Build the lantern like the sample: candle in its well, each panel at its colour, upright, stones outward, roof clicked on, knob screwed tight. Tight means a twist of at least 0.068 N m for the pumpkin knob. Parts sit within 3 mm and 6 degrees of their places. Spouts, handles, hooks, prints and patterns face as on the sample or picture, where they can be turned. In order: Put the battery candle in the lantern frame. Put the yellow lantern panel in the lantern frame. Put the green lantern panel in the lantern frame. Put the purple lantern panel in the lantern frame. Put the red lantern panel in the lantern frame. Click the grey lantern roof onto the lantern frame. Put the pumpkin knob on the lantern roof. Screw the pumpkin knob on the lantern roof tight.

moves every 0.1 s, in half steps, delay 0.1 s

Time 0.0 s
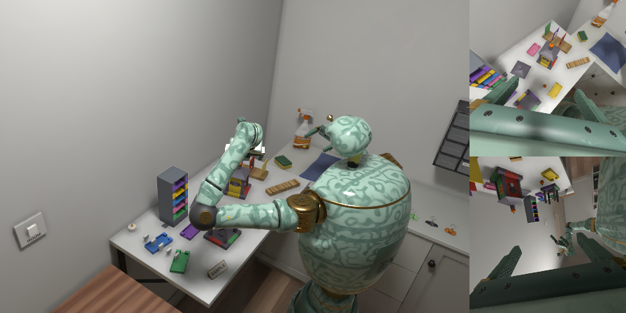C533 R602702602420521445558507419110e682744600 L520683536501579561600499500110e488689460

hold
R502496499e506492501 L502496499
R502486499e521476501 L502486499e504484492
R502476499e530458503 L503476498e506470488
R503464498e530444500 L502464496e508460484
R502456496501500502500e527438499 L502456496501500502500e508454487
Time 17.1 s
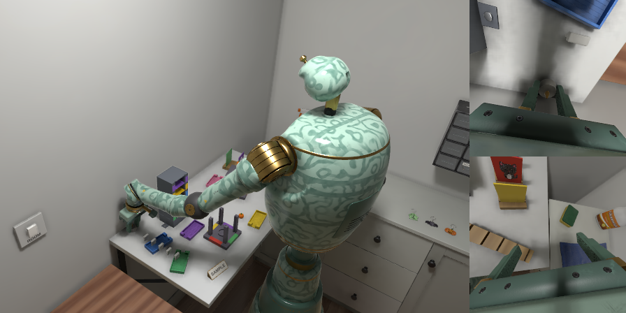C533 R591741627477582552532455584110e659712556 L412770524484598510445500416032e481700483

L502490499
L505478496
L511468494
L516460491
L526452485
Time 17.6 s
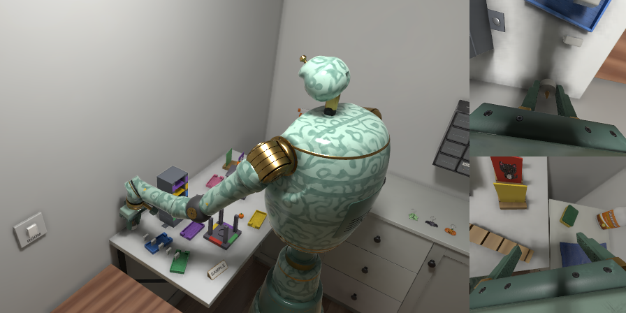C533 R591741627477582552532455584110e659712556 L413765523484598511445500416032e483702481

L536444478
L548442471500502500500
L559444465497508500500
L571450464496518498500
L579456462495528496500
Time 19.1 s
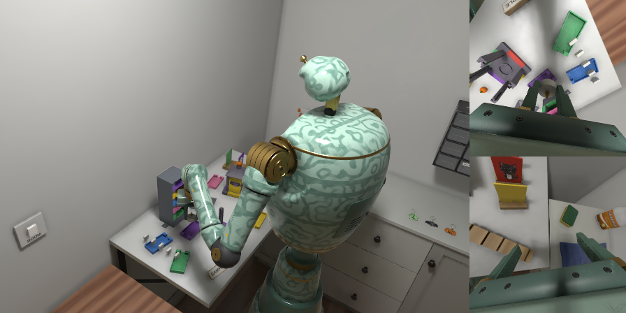C533 R591741627477582553532455584110e659712556 L476738510496599510400496497032e506712445

L604504541500564493500e455480504
L597504539501560494500e484500525
L578506533502550496500e506514531
L559506525500538497500e512514526
L537508515500522497500e511510517
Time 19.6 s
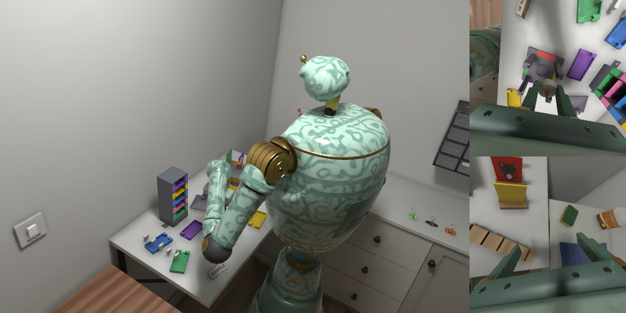C533 R591741627477582552532455584110e659712556 L501740520504599510412499548032e499710446

L515506506502510499500e508506507
L506504501e506504501
Le503500500
hold
hold
L500500500
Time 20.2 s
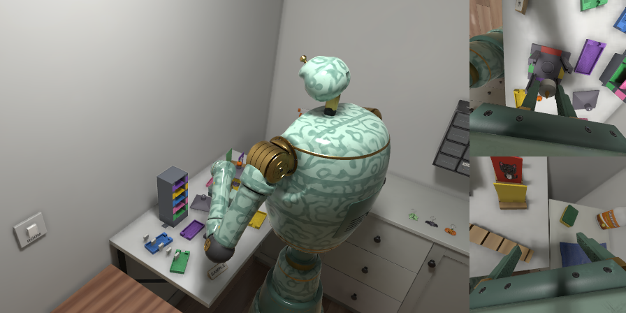C533 R591741627477582552532455584110e659712556 L504741522506599510416500554032e501711448

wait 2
L502516499
L503534498
L505550496
L503562498500500500500e543512490
L500568500e536508491
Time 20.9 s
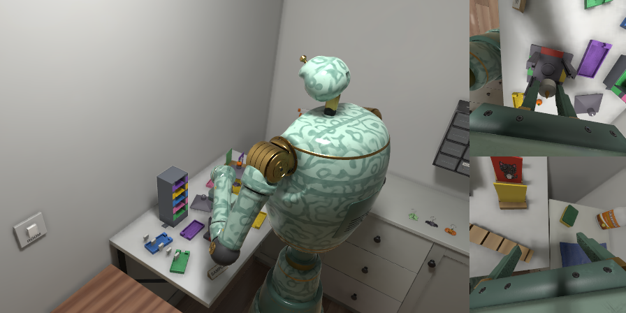C533 R591741627477582552532455584110e659712556 L505747521506599510416500554032e506713447

L500564500e524504492
L499548498
L500532497
L500516500
hold
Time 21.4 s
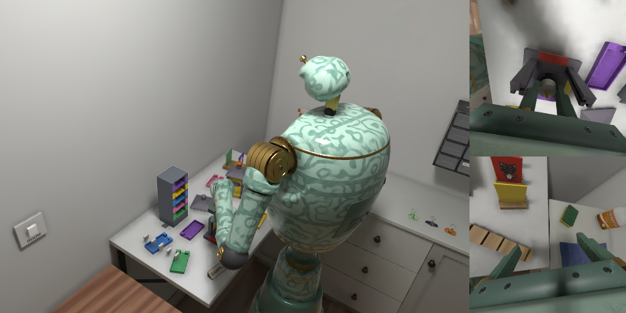C533 R591741627477582552532455584110e659712556 L505762521506599510416500554032e512714445

L500500500
hold
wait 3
L502500499
L500502497
L500506497
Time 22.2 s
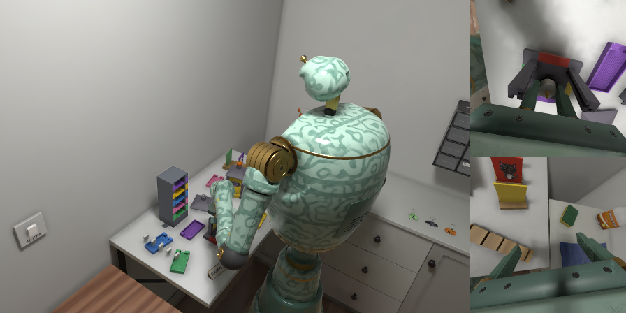C533 R591741627477582552532455584110e659712556 L505763521506599510416500554032e512714444

L500508500
L501508502
L500506500
L500506500
hold
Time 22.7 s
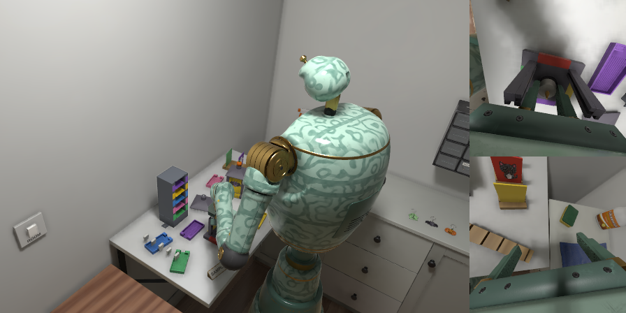C533 R591741627477582552532455584110e659712556 L505765521506599510416500554032e512714444

L500502500
hold
hold
R502496503504490492460 L500500500498500501513
R506492508508478484460 L500496500
R508488511509466476460 L500478500
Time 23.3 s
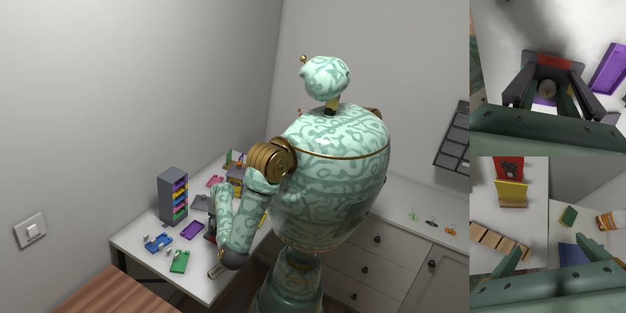C533 R591740627478582553526452584092e660712557 L505765521506599509416500554045e512714444

R511484514511456469460 L500454500
R513482518517448462460 L499430498
R515482519517442459489 L496414498
R513482518514448462500 L480416493500500503500e469492509
R511484517511456469500 L461430485500500507500
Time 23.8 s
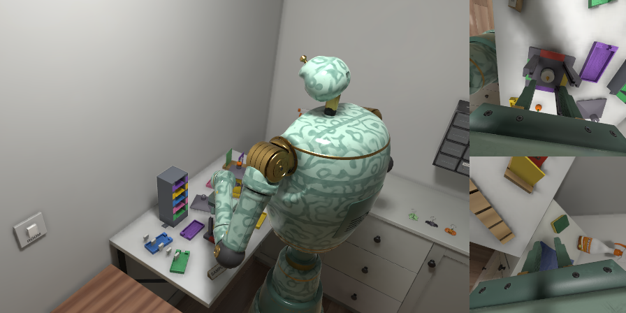C533 R595736632480582554471442576026e669702570 L504749521505599509416499554045e509713446

R507488512509468476500 L438454472501500514500
R505492506505480484500 L418476462502498519500e477478463
R503496500502490493500 L405496457502498519500e496482455
L399508453501500522500e505480454
L407514457501500522500e506480455
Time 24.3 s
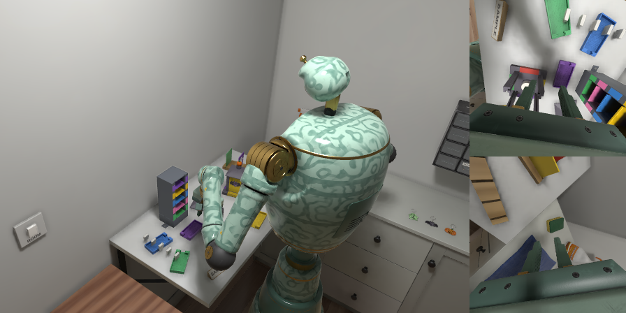C533 R596734634481582554446445564026e673695579 L484741512491599511416486553045e502708439

L418518462502498519500e505482464
L439514473501498514500e502488473
L460510480501500512500e502492483
L480506490
hold
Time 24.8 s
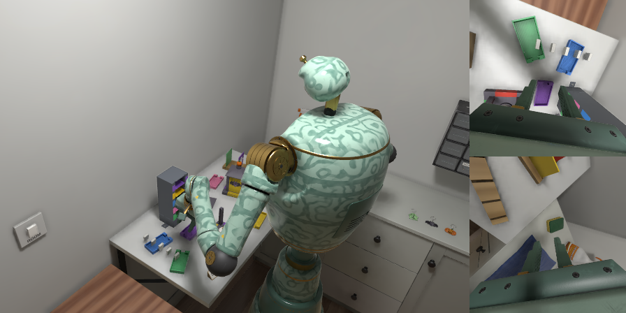C533 R596734634481582554446445564026e674694578 L467745504478597512419475552045e503704431

hold
hold
B500499503
B499497514
B497494528
B496492543
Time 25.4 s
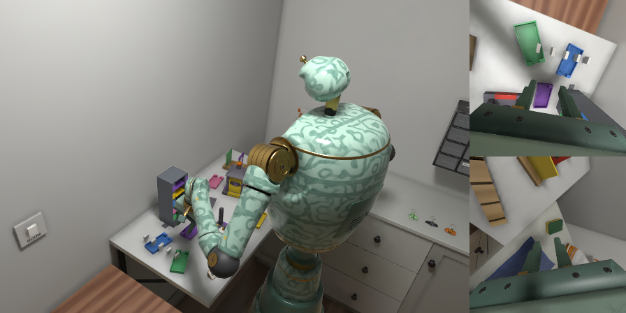C533 R593734634480582554445445563026e673695580 L468745501477597512417474550045e505704429

B496489555
B495487563
B495485569
B495485572
B495485573
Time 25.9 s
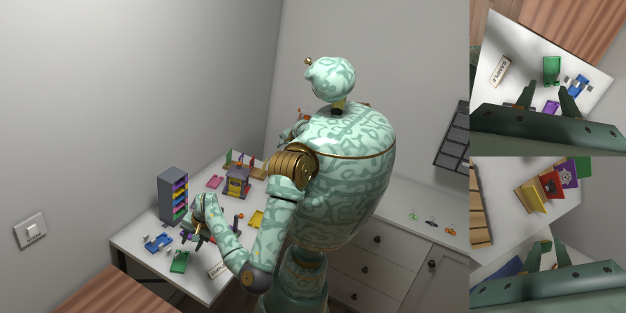C533 R570734636468582548432445549026e661695599 L477745478475597506408474530045e527704416

B494486569
B495488561
B496489552
B497492539
B498495525
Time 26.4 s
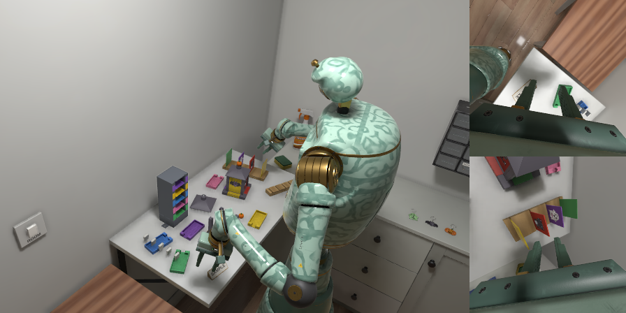C533 R546734632458582539423445532026e642695618 L492745457474597500404474509045e556704408

B499498511
hold
hold
hold
hold
R504504499490498497500
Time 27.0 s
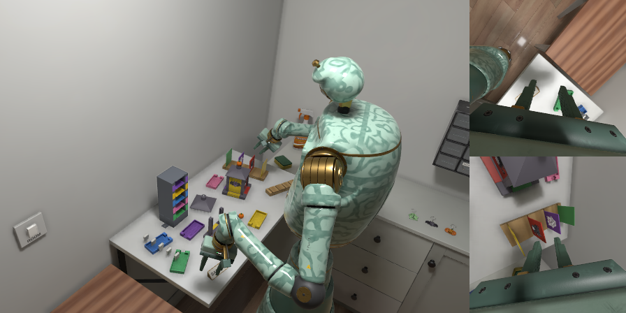C533 R543734630457582538422445530026e638695620 L494745454474597500404474506045e562704407

R509508498481496495500
R512514499474494492500
R514518499467494490500
R517518499460492487500
R519518498458492487500
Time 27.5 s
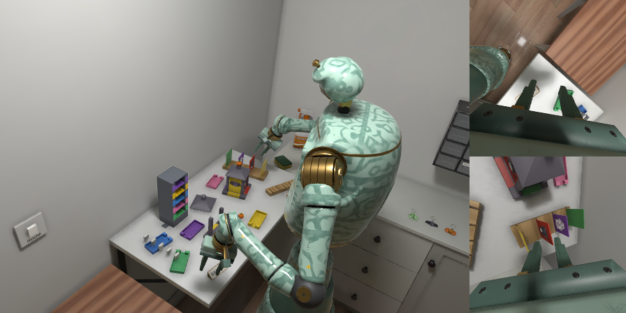C533 R546737630461590521418456536026e639689625 L494745454474597500404474506045e562704407

R520518497456492488500e497474520
R520516497456492488500e492484513
R520516497456490488500
R519516495456490488500
R518512497462492489500
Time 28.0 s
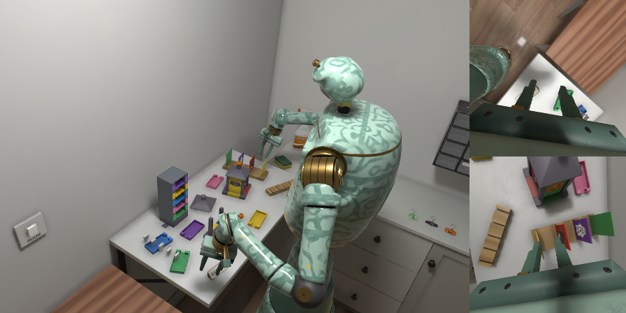C533 R551742630472594481411482542026e637683630 L494745454474597500404474506045e562704407

R514508499468494491500
R510506497476496495500
R508504497485498497500
R504502499493498498500
hold
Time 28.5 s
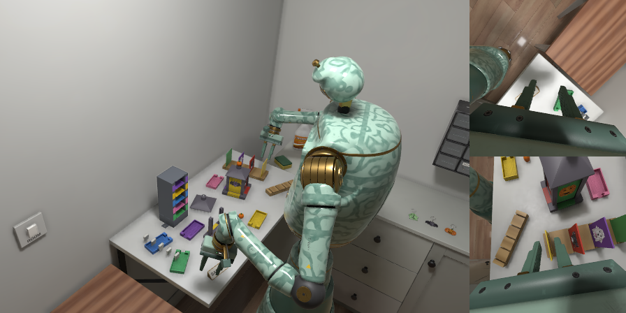C533 R554744629479587455408499540026e633683632 L494745454474597500404474506045e562704407

R502500499499500498500
hold
hold
hold
hold
R499510498
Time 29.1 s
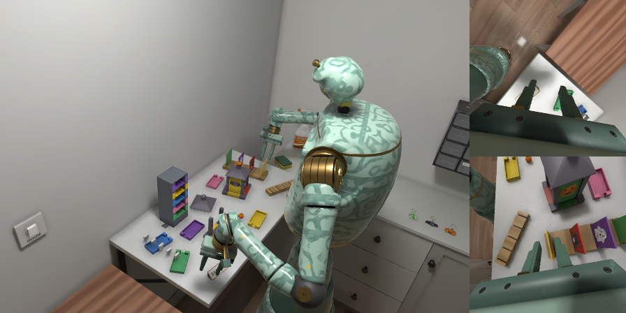C533 R555745629480587454408500540026e632683632 L494745454474597500404474506045e562704407

R498520497
R498530497
R497532500501500502500
R499526498
R500518500
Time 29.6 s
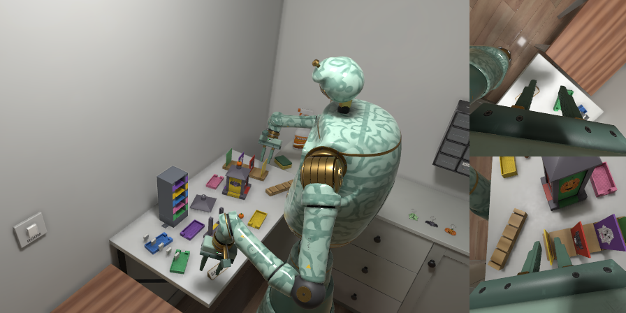C533 R554751629480586454408500539026e631687630 L494745454474597500404474506045e562704407

R500510500
R500504500
hold
R502500499500500500474
hold
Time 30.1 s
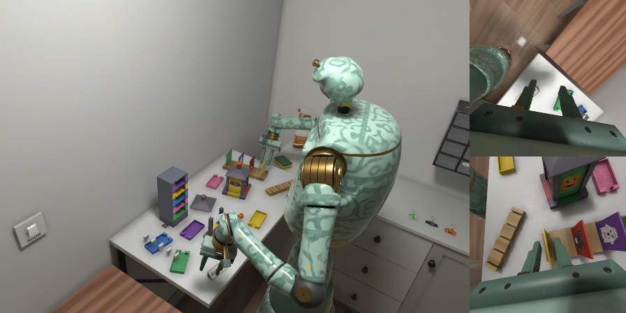C533 R554753629480587454408500539023e630688629 L494745454474597500404474506045e562704407

hold
hold
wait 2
R500490500
R500478500
R498468494
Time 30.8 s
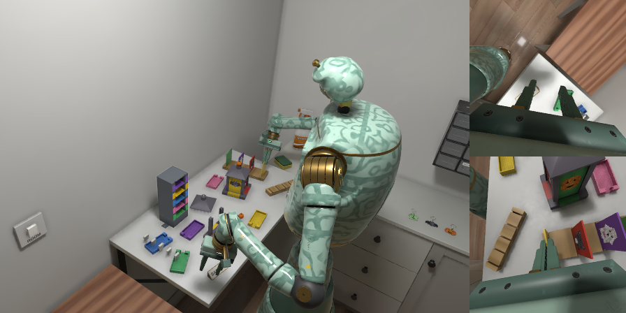C533 R554752629480587454408499539001e631688629 L494745454474597500404474506045e562704407

R495460486
R487448477500502500500
R479440463e501482512
R473432448500502500500
R468426439
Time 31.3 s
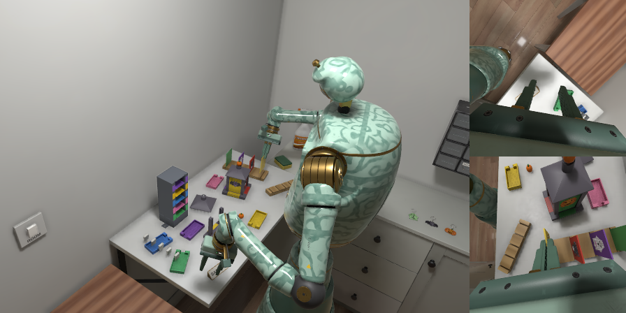C533 R551741624480587455409499540001e632682632 L494745454474597499404474506045e562704407

R466426435497502500500
R464432432497504500500
R461446426
R459460420500502500500e451524495
R453476412498504501500
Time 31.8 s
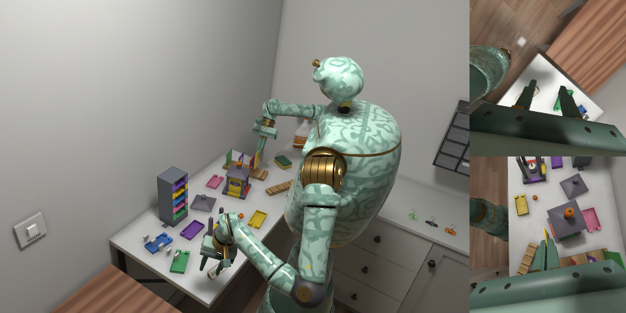C533 R541722604479587456410500543001e626679636 L494745454474597499404474506045e562704407

R450488408498504501500
R450496408499504498500
R451498409499504498500e425544467
R450500408498504501500
R450502405498504501500
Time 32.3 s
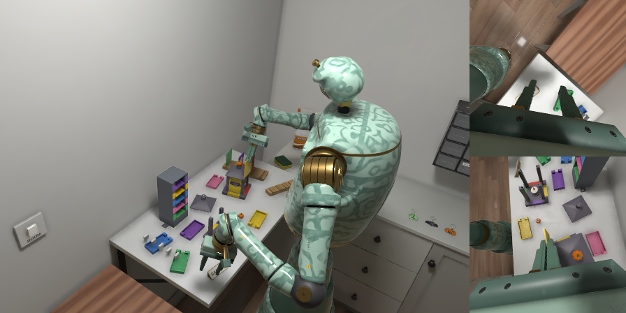C533 R528720580478587456411500546001e607689630 L494745454474597499404474506045e562704408

R451504406500504500500
R451504406500504500500e425530444
R450504408500504500500e427530437
R449506406500504500500
R450508408500504500500
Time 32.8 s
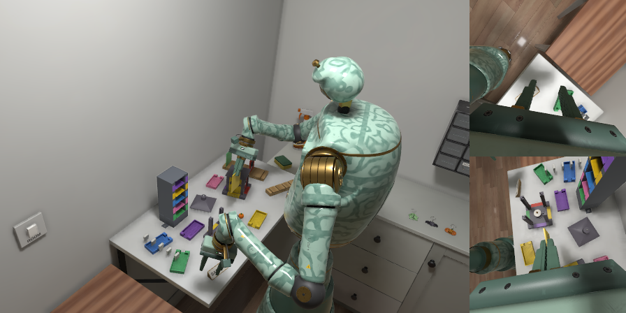C533 R514721554476587457413500549001e586698616 L494745454474597499404474506045e562704407

R451508409498504501500
R453508412498506501500e447512424
R458508419e454510427
R465508431
R474510452500502500500
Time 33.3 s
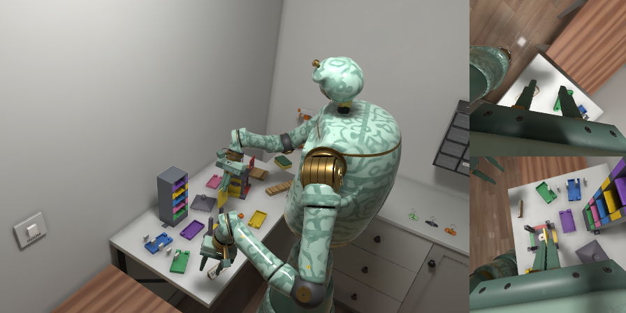C533 R501723531474587458415500553001e570701597 L494745454474597499404474506045e562704407

R485510474
R494506492498502501500
R499504498
hold
hold
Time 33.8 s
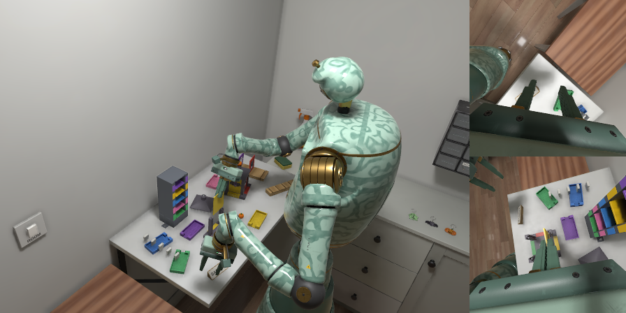C533 R498725525474587458416500554001e566701591 L494745454474597500404474506045e562704407

hold
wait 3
R499500498
R498502497
R496504498
R495506496501500502500
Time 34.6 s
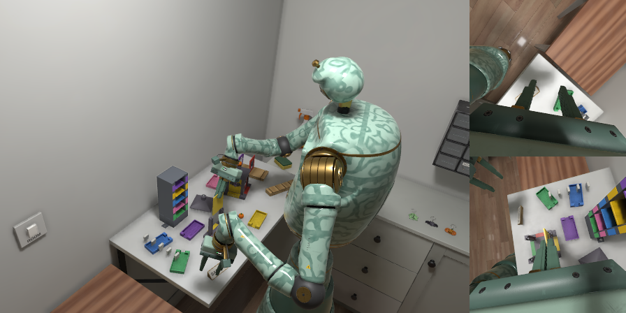C533 R498725525474587458416501554001e566701590 L494745454474597500404474506045e562704407

R495506496
R496506498
R497508500
R499510498
R500510500
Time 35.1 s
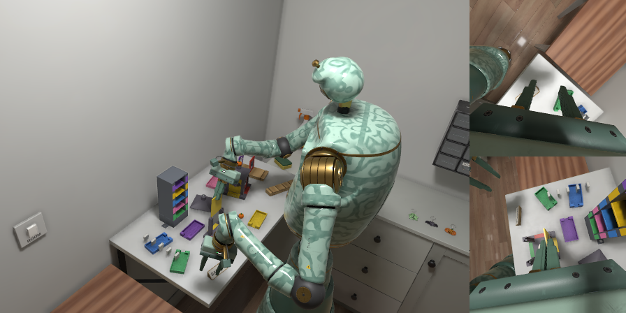C533 R496728524473587458416500554001e566701589 L494745454474597500404474506045e562704407

R500510500
R500508500
R500506500
hold
hold
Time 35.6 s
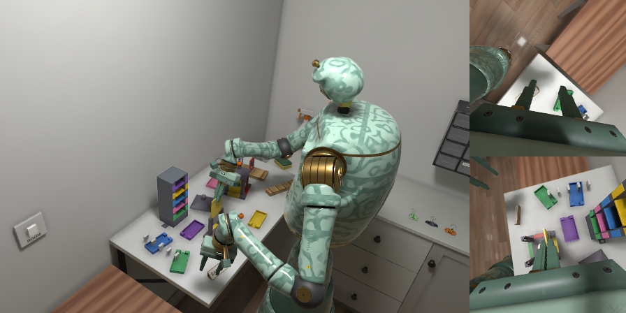C533 R496730524473587458416500554001e567702589 L494745454474597500404474506045e562704407

hold
R500514500
R500530500
R500544500
R500552500
R500554500
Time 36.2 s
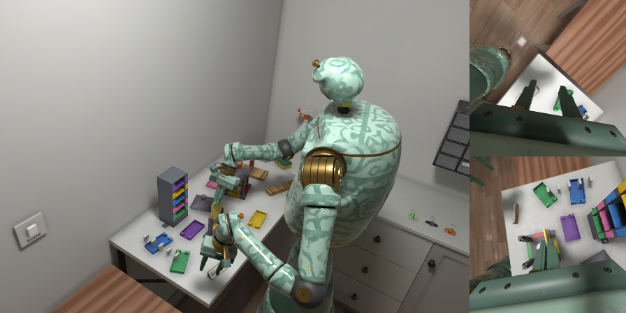C533 R496736524473587458416500554001e568704588 L494745454474597500404474506045e562704407

R500554500
R500546500
R500536500
R500522500
R500512500
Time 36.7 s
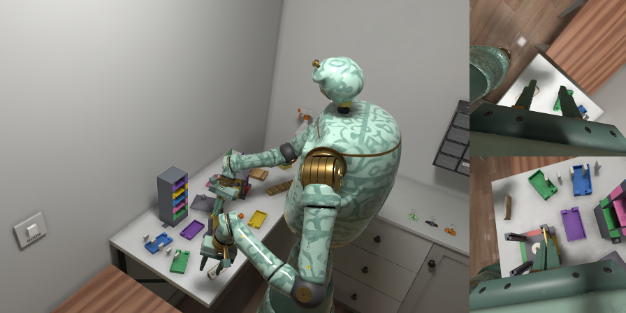C533 R496749524473587458416500554001e572707586 L494745454474597500404474506045e562704407

hold
R500502500500500500525
hold
hold
hold
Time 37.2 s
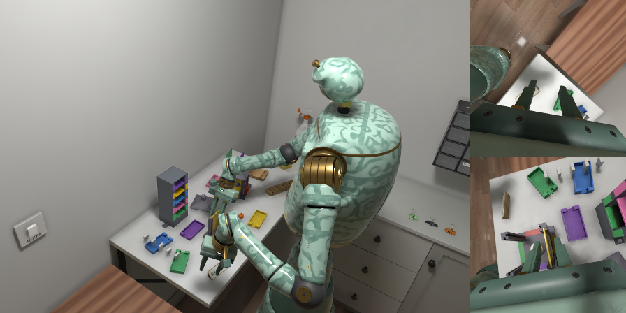C533 R496751524474587458415500553026e572707586 L494745454474597500404474506045e562704407

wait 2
R500486500
R501472502500502500500
R502462513502508496500e498496507
R503460528502516489500
R504464552500532480500
